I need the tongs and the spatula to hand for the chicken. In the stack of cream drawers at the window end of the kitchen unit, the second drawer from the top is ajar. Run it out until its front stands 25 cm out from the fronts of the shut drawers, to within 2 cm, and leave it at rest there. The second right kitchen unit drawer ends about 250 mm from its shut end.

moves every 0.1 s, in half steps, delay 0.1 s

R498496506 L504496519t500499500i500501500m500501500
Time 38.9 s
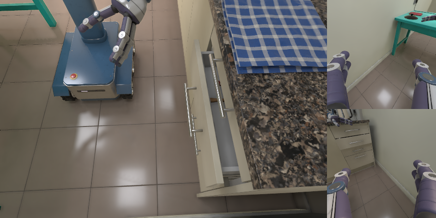C564 R299602330587524457456501410126t500425646i512574647m488574647e258535421 L459584338434540437432504573126t500575645i512426647m488426647e506533454

L509500518506500499500t500488500i500512500m500512500
L512502515508498496500i500512500m500512500
L519506511510492492500t500489500i500511500m500511500
L527514506515488488500t500493499i500511499m500511499
L533520505520484484500t500494500i500511500m500511500
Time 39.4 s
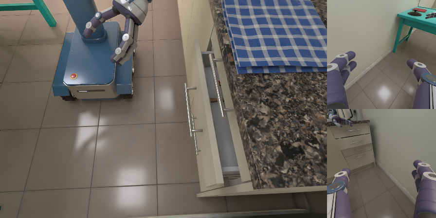C564 R299602330587524457455501411126t500425646i512574647m488574647e258535420 L461586337438546437430502571106t500562646i512439647m488439647e505531453

L536524500522480481500t500494500i500511500m500511500
L538524497522478481500t500494500i500512500m500512500
L541526496523478479500t500493500i500512500m500512500
L541528496523478479500t500492500i500505500m500505500
L539528495522476478500t500491500i500505500m500505500
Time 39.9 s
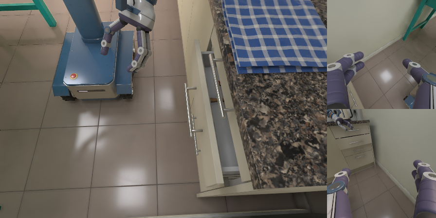C564 R299602330587524457455501411126t500425646i512574647m488574647e258535420 L471594332458567439418502558079t500553646i512457647m488457647e498522447

L538528494522476478500t500491500i500504500m500504500
L539528492522476478500t500495500i500501500m500501500
L537530491522476478500t500496500i500506500m500506500
L537532491520476477500t500496500i500501500m500501500
L536532490520476477500t500491499i500507499m500507499
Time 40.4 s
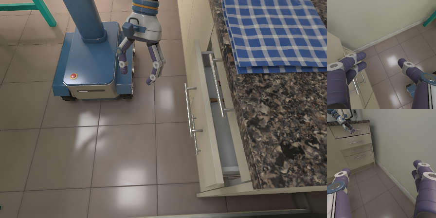C564 R299602330587524457455501411126t500425646i512574647m488574647e258535420 L482603327485584448409509540064t500543646i512462647m488462647e487514434

L536532490519476479500t500482497i500512498m500512498
L537532488517474478500t500501500i500498500m500498500
L536532490517474475500t500506501
L533532491517474475500t500509501
L532532492516474477500
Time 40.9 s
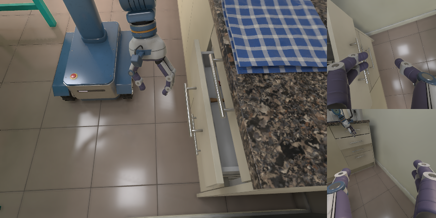C564 R299602330587524457455501411126t500425646i512574647m488574647e258535420 L492613323514592463405523522058t500538646i512463646m488463646e475515419

L532532492514476476500i500499500m500499500
L532532495512476474500
L529532496511476473500
L528530497508476474500
L524526499507480476500
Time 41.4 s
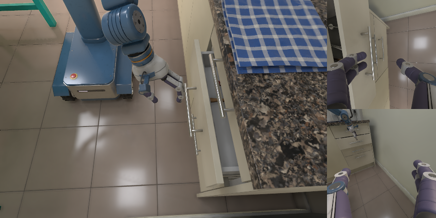C564 R299602330587524457455501411126t500425646i512574647m488574647e258535420 L500622320540589480409542505062t500540645i512461647m488461647e464525404

L521520502504482479500
L515514503503486485500
L508508506502492489500
L506504506
L503498507499498497500
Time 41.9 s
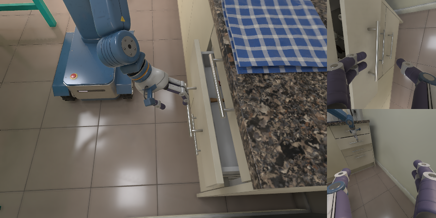C564 R299602330587524457455501411126t500425646i512574647m488574647e258535420 L505627319554583490416554496062t500540645i512461647m488461647e458534397

hold
hold
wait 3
L503496509
hold
L502496508
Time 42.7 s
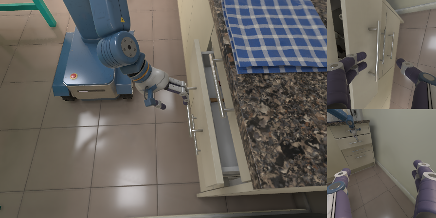C564 R299602330587524457455501410126t500425646i512574647m488574647e258535420 L505627319555583490416555496062t500540645i512461647m488461647e458535397

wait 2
L507504507t500495500i500505500m500505500
L516514508500500500500
L527526513499500504500t500495500i500505500m500505500
L535534516499500509500t500495500i500505500m500505500
L539538517499502509500t500495500i500505500m500505500
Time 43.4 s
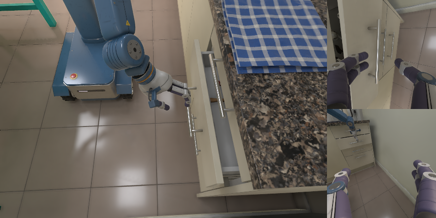C564 R299602330587524457455501410126t500425646i512574647m488574647e258535420 L508630319553584490415553496053t500536645i512465647m488465647e460537397

L541538518499502509500t500495500i500505500m500505500
L532530514498500506500t500495500i500505500m500505500
L521518512t500495500i500505500m500505500
L512510511t500495500i500505500m500505500
L506504509t500495500i500505500m500505500
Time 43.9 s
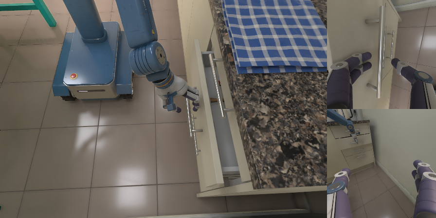C564 R299602330587524457455501411126t500425646i512574647m488574647e258535420 L517640321547587489412547496039t500529645i512472647m488472647e466545397

L503502509t500495500i500505500m500505500
L502498508t500495500i500505500m500505500
Lt500495500i500505500m500505500
Lt500495500i500505500m500505500
L501496510t500495500i500505500m500505500
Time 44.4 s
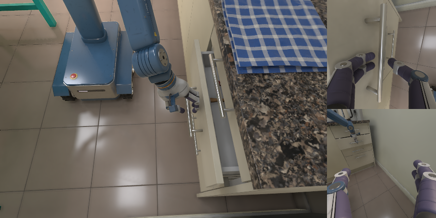C564 R299602330587524457455501411126t500425646i512574647m488574647e258535420 L518641321547587488412547496025t500521645i512479647m488479647e467546396

Lt500495500i500505500m500505500
Lt500495500i500505500m500505500
Lt500495500i500505500m500505500
Lt500495500i500505500m500505500
Lt500495500i500501500m500505500
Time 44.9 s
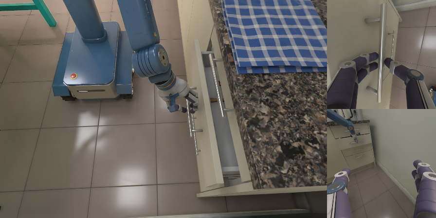C564 R299602330587524457455501410126t500425646i512574647m488574647e258535420 L518641321547587488412547496010t500514645i512486647m488487647e467547396

Lt500499500i500502500m500501500
L496496509t500491496i500508497m500507497
L489496509t500482490i500516493m500514493
L480496508500500500500t500475485i500522489m500521489
L461494508
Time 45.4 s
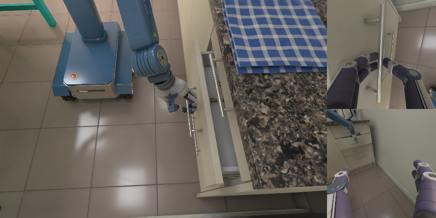C564 R299602330587524457455501410126t500425646i512574647m488574647e258535420 L517641321547587488412547496005t500510645i512487647m488488647e466546396

L442494507t500477487i500523489m500521490
L423494504500500500500
L413492504
L404494503499500502500
L397494503
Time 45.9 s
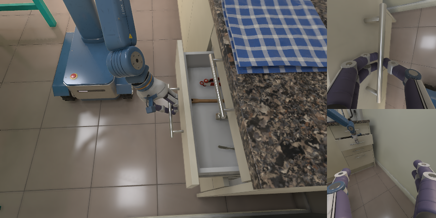C564 R299602330587524457455501411126t500425646i512574647m488574647e258535420 L500641320547587488412547496004t500509644i512487647m488489646e459541395

L397494503501500503500
L402494502
L417494502
L430496504
L451496506499500502500
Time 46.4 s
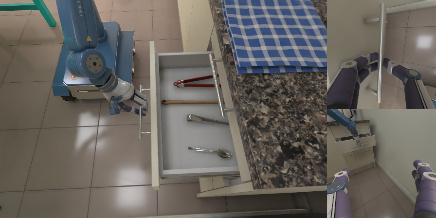C564 R299602330587524457455501411126t500425646i512574647m488574647e258535420 L476641319546588488411546496004t500509644i512488646m488490646e444537392

L468496505
L484496506
hold
hold
hold
L500494507t500487494i500513495m500511495
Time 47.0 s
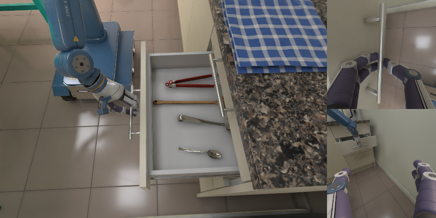C564 R299602330587524457455501410126t500425646i512574647m488574647e258535420 L470641318545588488411545496003t500509645i512488646m488490646e439537392

Lt500499500i500501500m500501500
L498492506t500502500i500498500m500498500
L496488507t500504500i500496500m500497500
L489476509t500509499i500492499m500492499
L478460512t500510500i500492499m500492499
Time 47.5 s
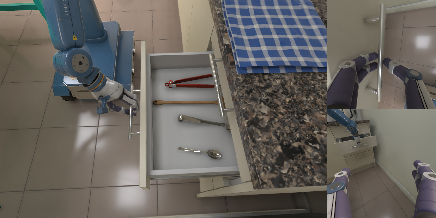C564 R299602330587524457455501410126t500425646i512574647m488574647e258535420 L469640319545588488411545496012t500513645i512484647m488485647e439536392

L465444513i500495499m500493499
L458432513i500499500m500497500
L458430513
L462440513
L473458508
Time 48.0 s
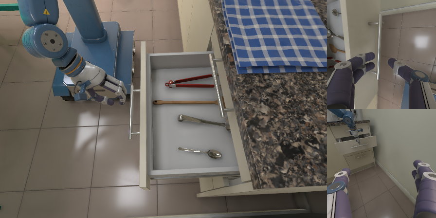C564 R299602330587524457455501410126t500425646i512574647m488574647e258535420 L459625321545588487411545496027t500522645i512479646m488478646e432525397

L484476506
L495490504
L499494504
hold
hold
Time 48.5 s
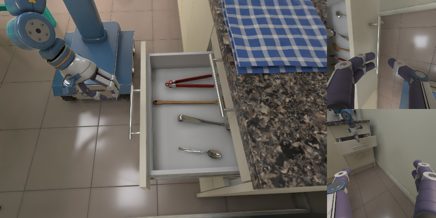C564 R299602330587524457455501410126t500425646i512574647m488574647e258535420 L456620321545588488411545496026t500522645i512479646m488478646e429521399

hold
hold
hold
hold
hold
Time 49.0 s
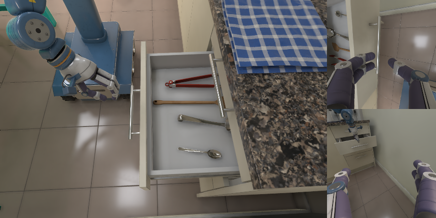C564 R299602330587524457455501410126t500425646i512574647m488574647e258535420 L456620322545588488411545496026t500522645i512479646m488478646e429521399

hold
hold
hold
hold
hold
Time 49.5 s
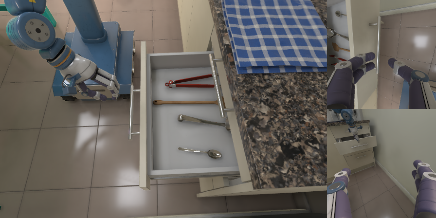C564 R299602330587524457455501411126t500425646i512574647m488574647e258535420 L456620322545588488411545496026t500522645i512479646m488478646e429521399

done
